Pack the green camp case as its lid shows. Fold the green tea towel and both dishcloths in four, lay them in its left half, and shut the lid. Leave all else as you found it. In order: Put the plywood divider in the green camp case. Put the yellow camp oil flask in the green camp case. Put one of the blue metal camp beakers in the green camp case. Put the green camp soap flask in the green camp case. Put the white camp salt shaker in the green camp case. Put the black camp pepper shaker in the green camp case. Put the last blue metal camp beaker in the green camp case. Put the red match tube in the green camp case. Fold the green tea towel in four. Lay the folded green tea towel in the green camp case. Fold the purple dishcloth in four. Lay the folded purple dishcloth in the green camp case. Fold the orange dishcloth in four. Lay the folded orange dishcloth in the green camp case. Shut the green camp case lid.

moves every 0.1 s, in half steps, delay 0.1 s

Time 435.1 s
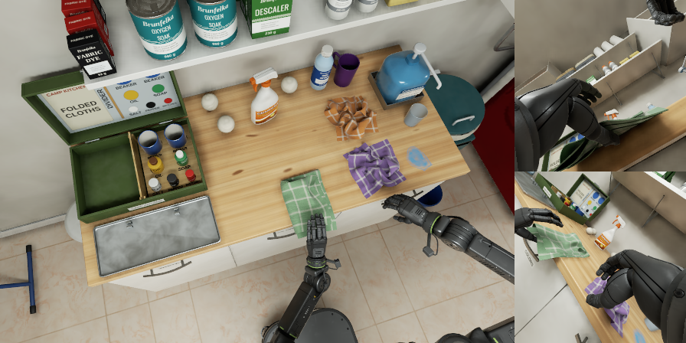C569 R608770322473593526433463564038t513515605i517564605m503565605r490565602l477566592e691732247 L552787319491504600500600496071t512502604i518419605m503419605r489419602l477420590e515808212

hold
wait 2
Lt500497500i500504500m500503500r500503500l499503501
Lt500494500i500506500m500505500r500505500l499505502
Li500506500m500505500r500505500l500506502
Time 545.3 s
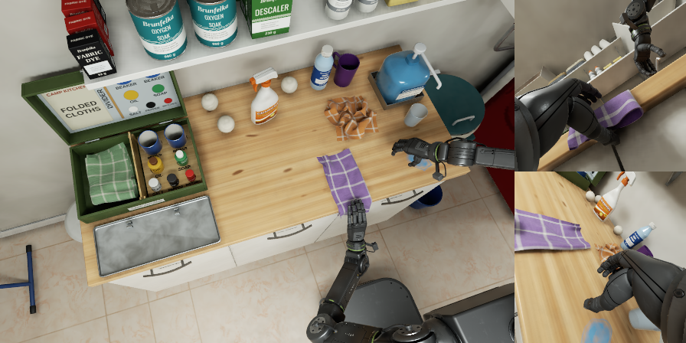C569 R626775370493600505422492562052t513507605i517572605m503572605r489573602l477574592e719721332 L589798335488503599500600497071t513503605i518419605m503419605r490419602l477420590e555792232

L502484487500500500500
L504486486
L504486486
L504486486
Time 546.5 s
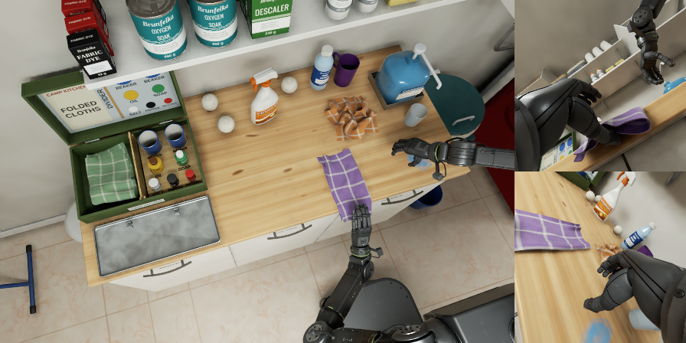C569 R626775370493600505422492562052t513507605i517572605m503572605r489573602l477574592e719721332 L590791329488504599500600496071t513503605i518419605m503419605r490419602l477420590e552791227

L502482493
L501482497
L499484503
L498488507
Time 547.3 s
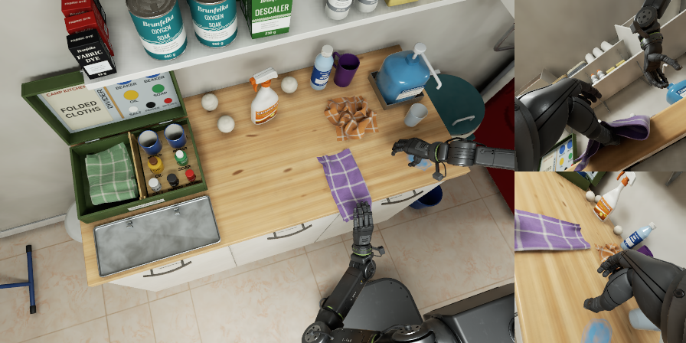C569 R626775370493600505422492562052t513507605i517572605m503572605r489573602l477574592e719721332 L590786330488504599500600496071t513503605i518419605m503419605r490419602l477420590e551790227

hold
L500498500
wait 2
L499500498t500496500i500506500m500505500r500504500l500505502
L499502498
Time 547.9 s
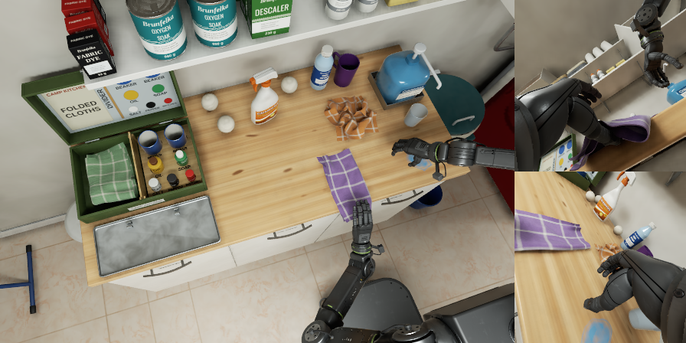C569 R626775370493600505422492562052t513507605i517572605m503572605r489573602l477574592e719721332 L590786331488504599500600496071t513503605i518419605m503419605r490419602l477420590e551790228

L501504497t500496500i500506500m500505500r500504500l500505501
L501504497t500496500i500506500m500505500r500504500l500505500
L501504497t500496500i500506500m500505500r500504500l500505500
L499504498t500496500i500506500m500505500r500504500l500505500
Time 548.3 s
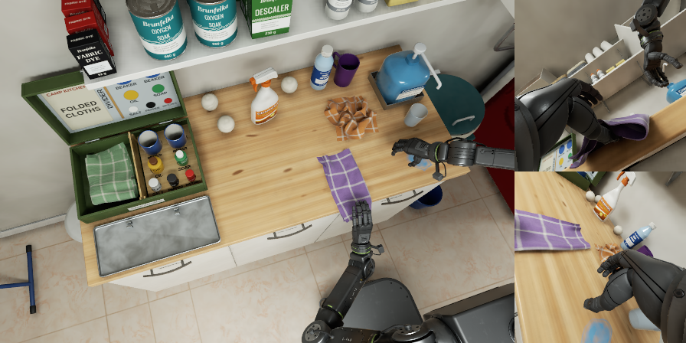C569 R626775370493600505422492562052t513507605i517572605m503572605r489573602l477574592e719721332 L590787331488504599500600496060t513498605i518427605m504425605r490424602l477427592e551790228

L499506498t500496500i500505500m500505500r500504500l500506500
Lt500496500i500505500m500505500r500504500l500505500
L501504497t500496500i500505500m500505500r500505500l500505500
L501504497t500496500i500505500m500505500r500505500l500505500
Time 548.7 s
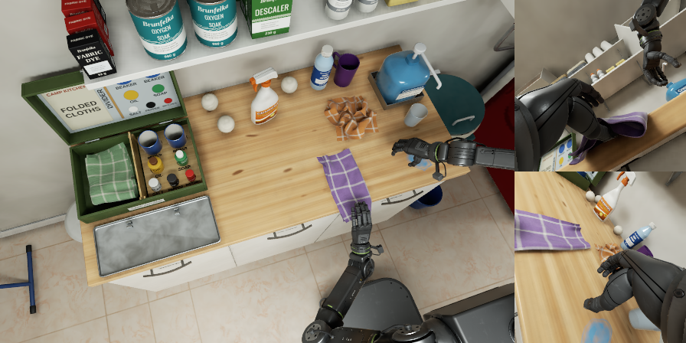C569 R626775370493600505422492562052t513507605i517572605m503572605r489573602l477574592e719721332 L589788331488504599500600496048t513493605i518434605m504432605r490429602l477434592e551790228

L501506497t500496500i500505500m500505500r500505500l500505500
Lt500496500i500505500m500505500r500505500l500505500
L502504499t500495500i500505500m500505500r500505500l500505500
L502504499t500495500i500505500m500505500r500505500l500505500
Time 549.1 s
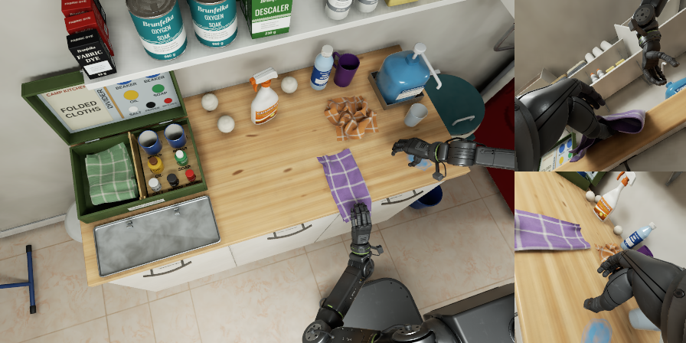C569 R626775370493600505422492562052t513507605i517572605m503572605r489573602l477574592e719721332 L590789331488504599500600496037t513489605i518440605m504438605r490435602l477440592e552790228

L502506499t500495500i500505500m500505500r500506500l500505500
L499506498t500495500i500505500m500505500r500506500l500505500
L499504498t500494500i500505500m500505500r500506500l500505500
L499504498t499494500i500505500m500505500r500506500l500505500
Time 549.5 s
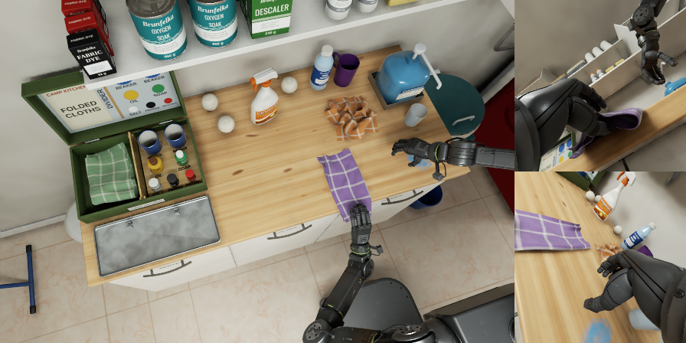C569 R626775370493600505422492562052t513507605i517572605m503572605r489573602l477574592e719721332 L590790331488504599500600496025t513483605i518446605m504444605r490442603l477447592e552791228

L501504497t499494500i500505500m500505500r500506500l500505500
L501504497t500494500i500505500m500505500r500506500l500505500
L501504497t500494500i500505500m500505500r500506500l500505500
L499504498t500494500i500505500m500505500r500506500l500505500
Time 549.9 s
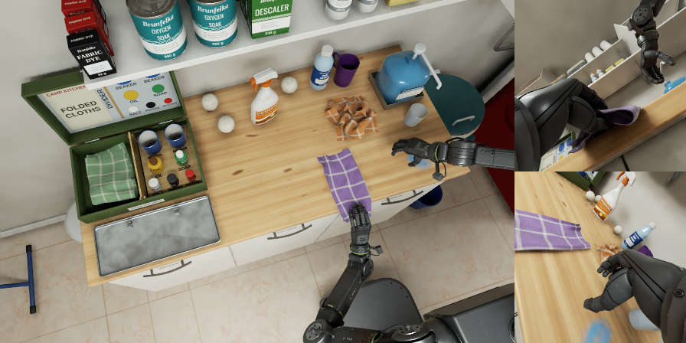C569 R626775370493600505422492562052t513507605i517572605m503572605r489573602l477574592e719721332 L590791331488504599500600496012t512476605i518452605m504450605r490449603l477453592e552791228

L499504498t500494500i500506500m500505500r500506499l500505500
L499504498t500494500i500506499m500505500r500506499l501504500
Lt500493500i500506499m500505500r500506500
Lt500492500m500506500
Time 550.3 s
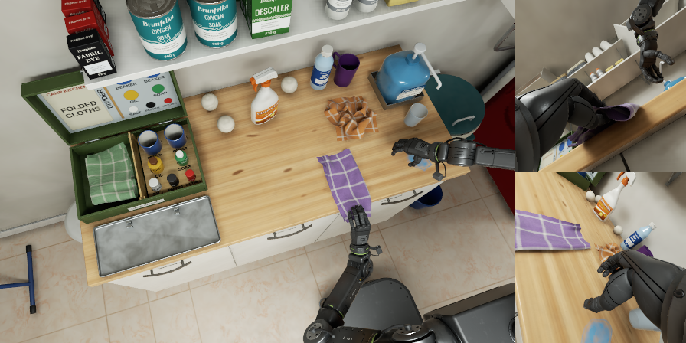C569 R626775370493600505422492562052t513507605i517572605m503572605r489573602l477574592e719721332 L590792331488504599500600496000t513470605i518458606m504456606r490457602l476459592e553791228

Lt500492499i500502499m500504499r500503500l500501500
Lt501486495i499507497m500504497
Lt502475490i498514494m501508495
Lt503469486i497517492m501510495r500501500
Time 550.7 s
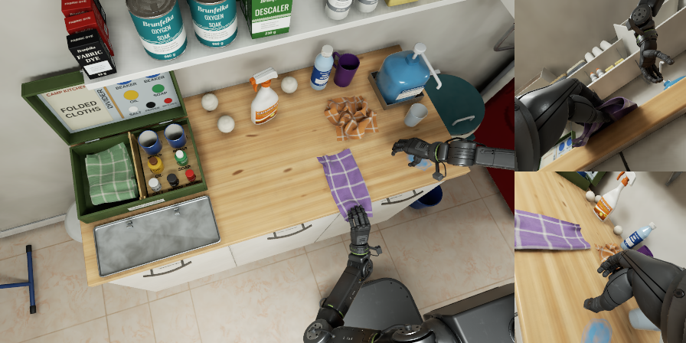C569 R626775370493600505422492562052t513507605i517572605m503572605r489573602l477574592e719721332 L590792331488504599500600496000t512468606i519457605m503458607r490461602l477460592e553791228

hold
hold
hold
hold
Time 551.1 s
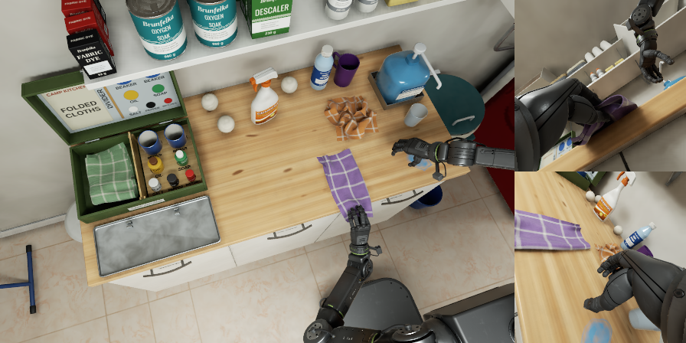C569 R626775370493600505422492562052t513507605i517572605m503572605r489573602l477574592e719721332 L590792331488504599500600496000t513468606i519458606m507458607r490462602l477460592e553791228

L501492502492500496500
L499484504484500495500
L496474508472500490500
L497470509465500488500
L497466511462500487500
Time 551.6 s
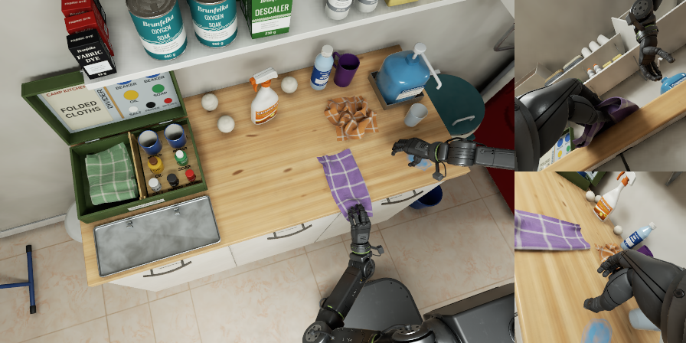C569 R626775370493600505422492562052t513507605i517572605m503572605r489573602l477574592e719721332 L589790332488512598503599488000t513468606i519458606m507458607r490462602l477460592e552790227

L497464511462500487500
L496464514462500487500
L495464516462500487500
L494464521462498487500
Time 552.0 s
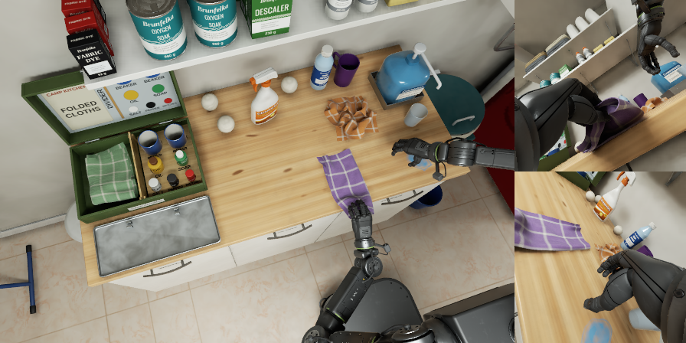C569 R626775370493600505422492562052t513507605i517572605m503572605r489573602l477574592e719721332 L588785334489536593511593465000t513468606i519458605m507458607r490462602l477460592e551790224

L495466523460498488500
L495468525460498488500
L494470525460498488500
L492472528460496488500
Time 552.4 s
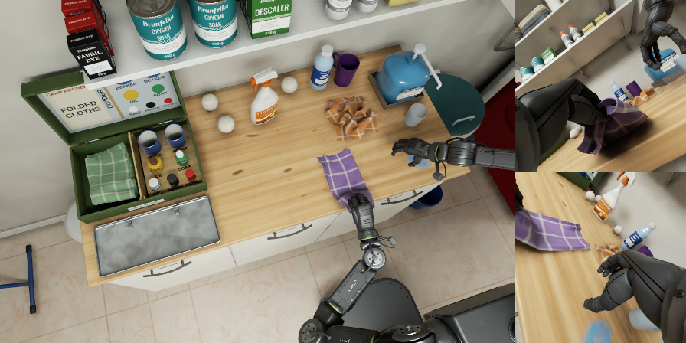C569 R626775370493600505422492562052t513507605i517572605m503572605r489573602l477574592e719721332 L587780338492557582519581445000t513468606i519458605m507458607r490462602l477460592e548788231

L493474530460496488500
L492476532460496486500
L490478535460496486500e493468582
L489480537460496486500
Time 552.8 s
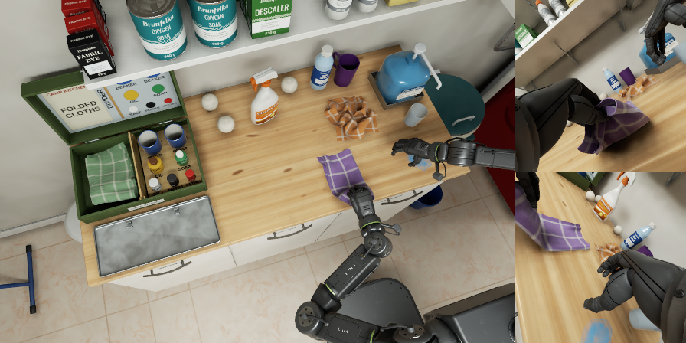C569 R626775370493600505422492562052t513507605i517572605m503572605r489573602l477574592e719721332 L586776343495575565526564428000t513468606i519458605m507458607r490462602l477460592e546784244

L492482539460496486500e496454583
L494486540461496485500e461406586
L490490539461496485500e441372583
L481496540461492485500e450376571
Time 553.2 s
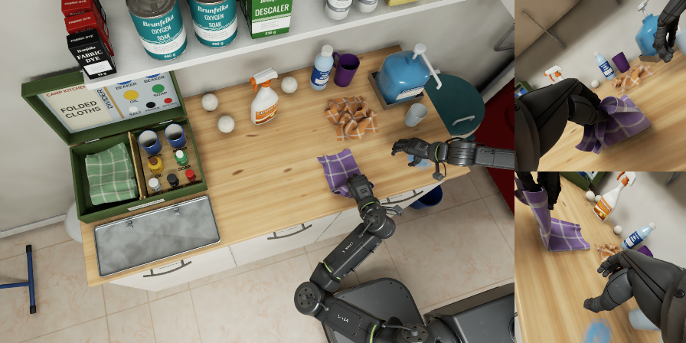C569 R626775370493600505422492562052t513507605i517572605m503572605r489573602l477574592e719721332 L585774350502589545532542415000t513468606i519458605m507458607r490462602l477460592e544775259

L477500539463492485500e477404558
L481504540466492486500e495432550
L483506539468494485500e507446546
L486510540468494485500e515458546
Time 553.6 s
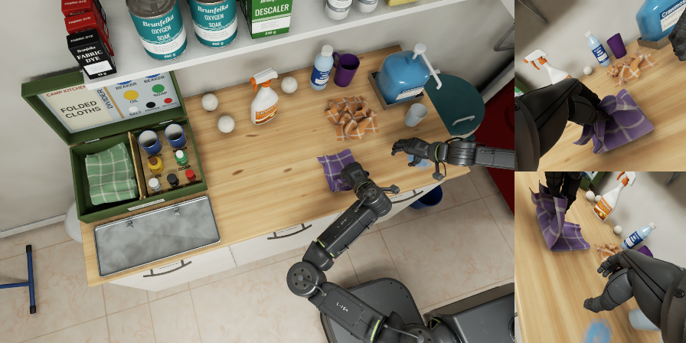C569 R626775370493600505422492562052t513507605i517572605m503572605r489573602l477574592e719721332 L582774357508597525539520410000t513467606i519458605m507458607r490462602l477460592e538757270

L488512540468496485500e521464544
L488518535470496487500e521466539
L490520533475496489500e520466536
L490522528480496490500e518472530
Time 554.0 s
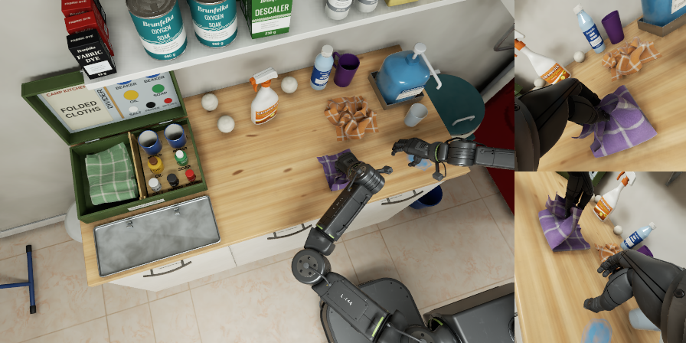C569 R626775370493600505422492562052t513507605i517572605m503572605r489573602l477574592e719721332 L580777363517598505542498409000t513467606i519458605m507458607r490462602l477460592e541750277

L491520524483498493500e519478527
L494516519487498494500e516480522
L496510512492500494500e512486517
L497506505495500497500e508492510
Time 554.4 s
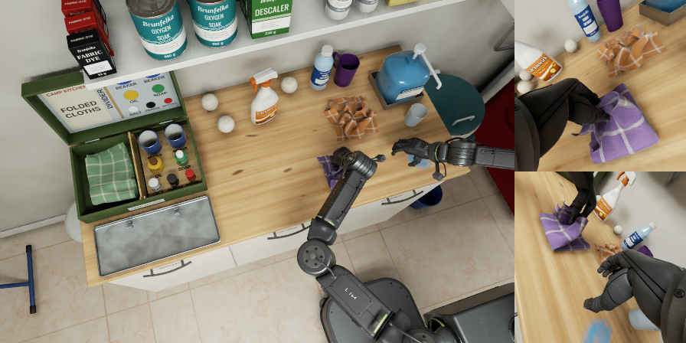C569 R626775370493600505422492562052t513507605i517572605m503572605r489573602l477574592e719721332 L578781368522597494543485411000t513467606i519458605m507458607r490462602l477460592e544745282

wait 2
L499498498
hold
L500498500
L499500503496506499500e507490508
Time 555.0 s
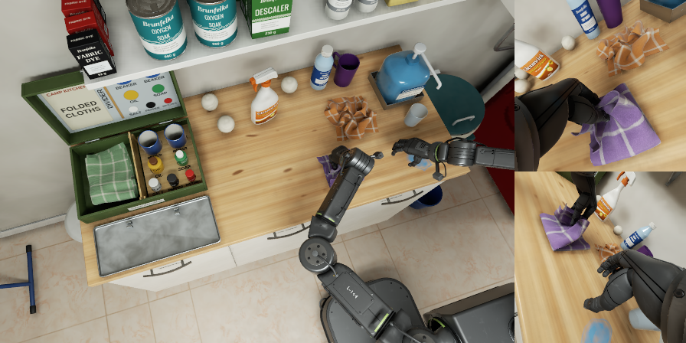C569 R626775370493600505422491562052t513507605i517572605m503572605r489573602l477574592e719721332 L578782369523597492543482412000t513467606i519458605m507458607r490462602l477460592e544744283

L498504507491514499500e512478517
L496508512484522497500e518468523
L495512516480528498500e530466532
L494514519477530499500e542464537
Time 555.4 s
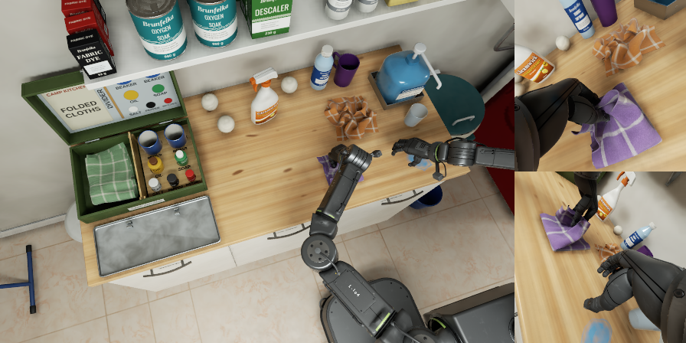C569 R626775370493600505422491562052t513507605i517572605m503572605r489573602l477574592e719721332 L577782370523596485537478410000t513467606i519458605m507458607r490462602l477460592e546741285

L495514516477530499500e552470544
L496512514477526499500e560474541
L497512509479524501500e564482540
L498510507484518501500e559486533
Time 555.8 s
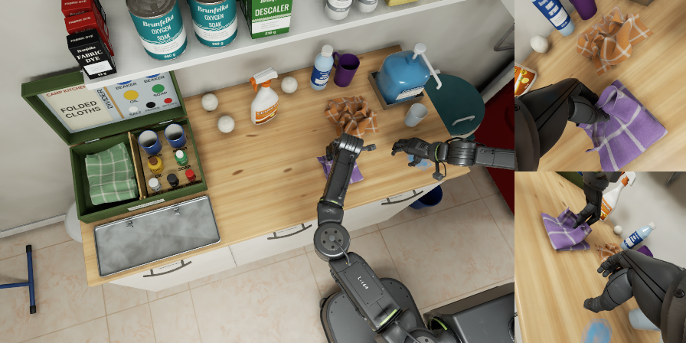C569 R626775370493600505422492562052t513507605i517572605m503572605r489573602l477574592e719721332 L576785373520593468520464409000t513467606i519458605m507457607r490462602l477460592e553735292

L499506504490514501500e547486527
L500502500494508500500
L499500498
hold
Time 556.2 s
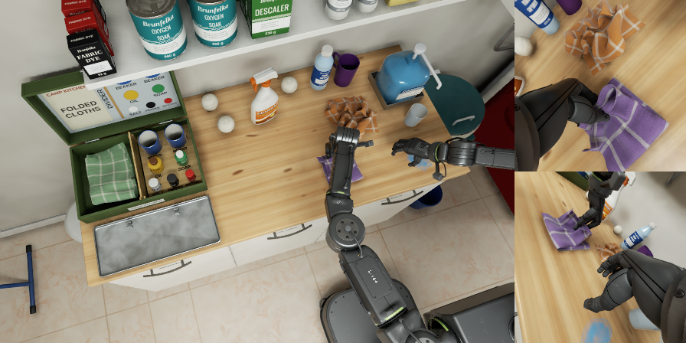C569 R626775370493600505422492562052t513507605i517572605m503572605r489573602l477574592e719721332 L576787374516590459511457411000t513467606i519458605m507457607r490462602l477460592e561733296

hold
hold
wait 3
L498498494
hold
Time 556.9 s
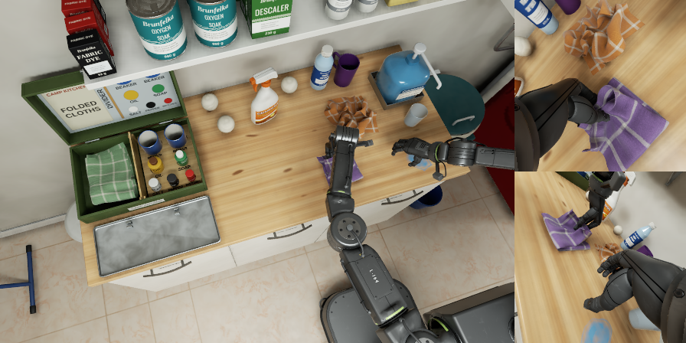C569 R626775370493600505422492562052t513507605i517572605m503572605r489573602l477574592e719721332 L576787374516589458511456411000t513467606i519458605m507457607r490462602l477460592e562733297

hold
L501498496
hold
Lt503471487
Lt502481492i498508496m497504496r499494501l499495501
L499496498t501501498i499490501m497492499r499485501l498486501
